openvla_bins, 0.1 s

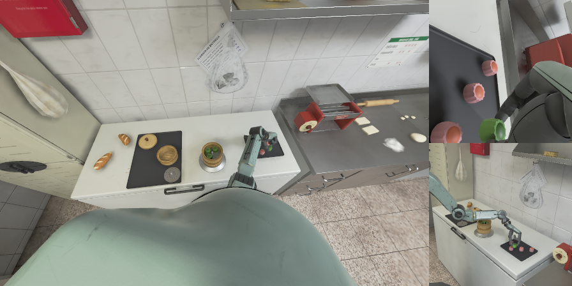R 386 26 1002, 37 73 57, 61 -66 44, 14, tips 19 32 148, 20 78 150, 8 53 82, -13 49 73. Base. Head 26 56. Camera 927, 0 -56 -83

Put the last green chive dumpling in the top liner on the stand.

111 126 119 128 128 128 1 128 128 128 128 128 128 128 128 128 128 128 128 128 128 128 128 128
